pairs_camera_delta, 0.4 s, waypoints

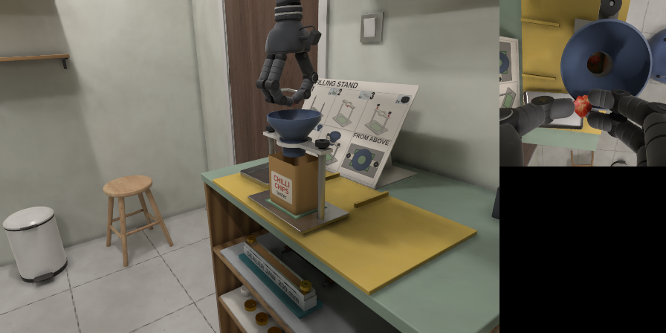R 94 -148 782, 6 94 35, -82 24 -52, 15, tips 0 -21 159, 15 15 161, -15 17 160. Base. Camera 386, -5 -94 -34

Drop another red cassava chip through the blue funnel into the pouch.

position x=+4 y=+26 z=-43 rotation rx=-0.7 ry=-0.1 rz=+0.4 grip=-14 thumb thumb_x=+0 thumb_y=+3 thumb_z=-1 index index_x=+0 index_y=-2 index_z=-1 middle middle_x=+0 middle_y=-2 middle_z=-1 | base forward=+0 left=+0 turn_left=+0.0
